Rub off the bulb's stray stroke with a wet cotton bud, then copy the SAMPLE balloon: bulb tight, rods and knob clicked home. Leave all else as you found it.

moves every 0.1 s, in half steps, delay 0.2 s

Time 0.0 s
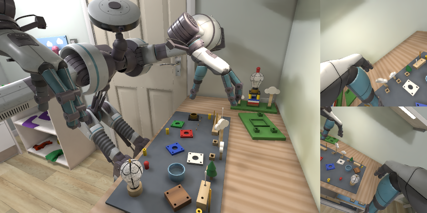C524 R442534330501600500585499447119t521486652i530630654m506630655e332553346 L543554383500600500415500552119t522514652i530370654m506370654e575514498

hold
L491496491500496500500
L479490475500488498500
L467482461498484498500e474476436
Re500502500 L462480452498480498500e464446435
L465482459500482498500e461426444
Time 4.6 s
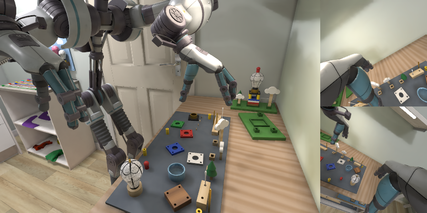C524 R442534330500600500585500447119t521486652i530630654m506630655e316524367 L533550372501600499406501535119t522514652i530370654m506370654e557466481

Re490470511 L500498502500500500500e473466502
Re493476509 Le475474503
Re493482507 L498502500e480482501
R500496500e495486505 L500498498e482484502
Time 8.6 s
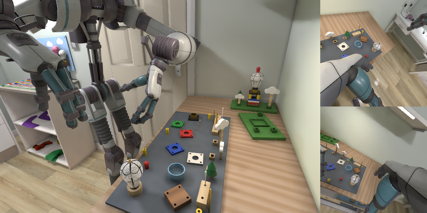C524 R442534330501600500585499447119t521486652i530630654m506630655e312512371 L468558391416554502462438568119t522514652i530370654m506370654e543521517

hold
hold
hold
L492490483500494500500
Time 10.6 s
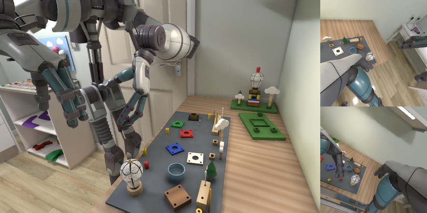C524 R442534330501600500585499447119t521486652i530630654m506630655e313512371 L460548370417554485449438560119t522514652i530370654m506370654e538519499

Le474542500
L498500498e459564503
L500498498e451570501
Le447568501
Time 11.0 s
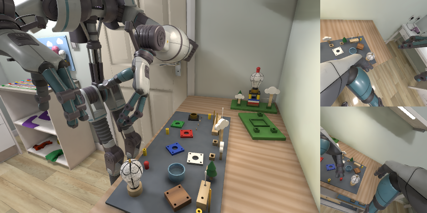C524 R442534330501600500585499447119t521486652i530630654m506630655e313512371 L460548370417554485449438559119t522514652i530370654m506370654e535522499

Le443564500
Le440562498
Le438560496
L498500500e434558493
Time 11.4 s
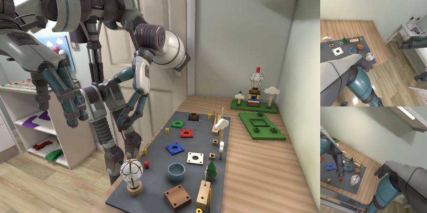C524 R442533330501600500585499447119t521486652i530630654m506630655e313512371 L460548370417554485449438560119t522514652i530370654m506370654e525536499

R500500500 Le433554491
Le431548489
Le429546488
L500500498500498498500e443534488
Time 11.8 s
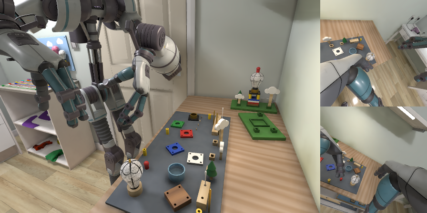C524 R442534330501600500585499447119t521486652i530630654m506630655e313512371 L460548370417554485449438560119t522514652i530370654m506370654e511548498

Le471518494
hold
hold
hold
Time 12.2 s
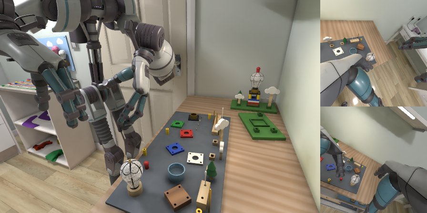C524 R442534330501600500585499447119t521486652i530630654m506630655e313512371 L460548369417554485448438559119t522514652i530370654m506370654e500555496

hold
hold
Ri498500500m500484500
Ri495500500m500452488
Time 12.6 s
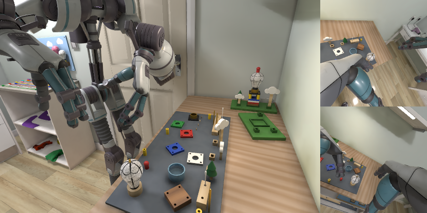C524 R442534330501600500585499447119t521486652i530630654m506630655e313512371 L460548370417554485448438559119t522514652i530370654m506370654e500555496

Ri493500499m502432459
Ri494500499m503445442
Rm503474454
hold
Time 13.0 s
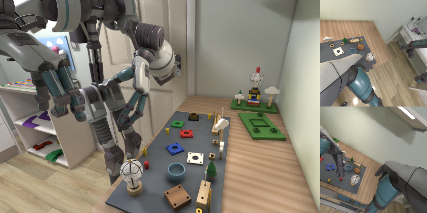C524 R442534330501600500585499447091t521486652i524629653m506568628e313512371 L460548369417554485448438559119t522514652i530370654m506370654e500555496

Rm500499494
Rm500500498
hold
Rt500503501i500490502 L501490504499498504500e513494506
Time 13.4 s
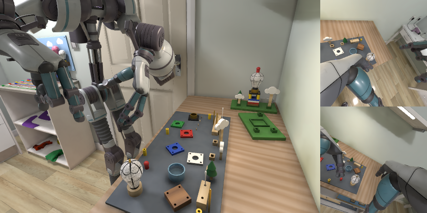C524 R442534330501600500585499447085t521486652i522629653m509554594e313512371 L460548369417554485448438559119t522514652i530370654m506370654e500555496

Rt500506501i500486502 L506470513501494510500e534484515
Rt500509501i500485501 L513446524502488516500e536484519
Rt500510500i500488500 L518428533503482525500e545480526
Rt500510500i500490500 L517424539504482531500e548480535
